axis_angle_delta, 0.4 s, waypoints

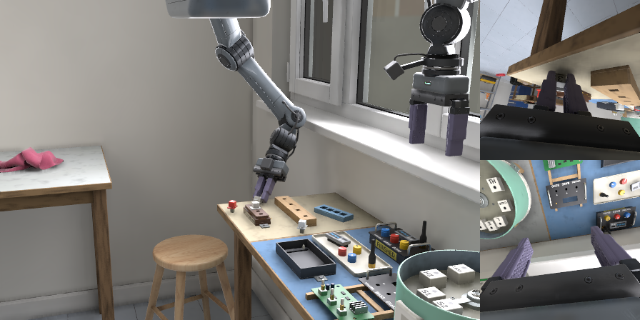R 293 -418 325, 0 0 -100, 0 100 0, 94. L 205 257 20, -52 -45 -73, 65 -76 0, 17. Base. Camera -331 -1217 534, 29 92 -25, 95 -30 0

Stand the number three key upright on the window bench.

left position: 0.0 0.0 0.2; rotation: 0.95 -0.31 -0.02 0.1; gripper: 0.7
base: 0.0 0.0 0.0
